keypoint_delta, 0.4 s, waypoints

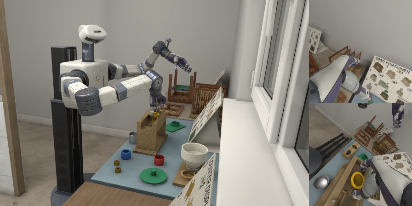R 18 409 1244, 0 100 0, 28 0 96, 71, tips 15 4 125, 24 89 126, 6 89 125, -10 40 66, -22 39 59. L 200 232 1634, 35 71 -62, -87 0 -49, 96, tips 15 12 123, 21 -106 124, 4 -106 125, -13 -107 122, -28 -104 102. Base. Camera 585, 1 28 96, 100 -5 0

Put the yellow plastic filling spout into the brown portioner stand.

R499504498505500512499499489t500505500i500494500m500492500r500500500l501500498 L500500500
